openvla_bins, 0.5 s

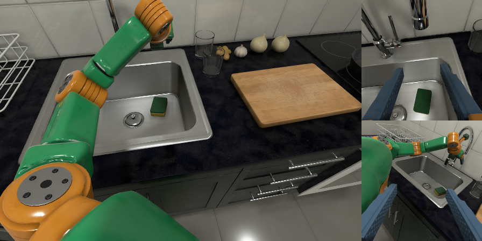R 163 81 114, -72 -30 62, 61 -71 36, 80. L -76 -245 532, -12 -25 96, 99 -11 10, 60. Camera 1339, 0 -62 -78

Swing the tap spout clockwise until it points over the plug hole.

128 128 128 128 128 128 255 133 99 94 138 120 120 191
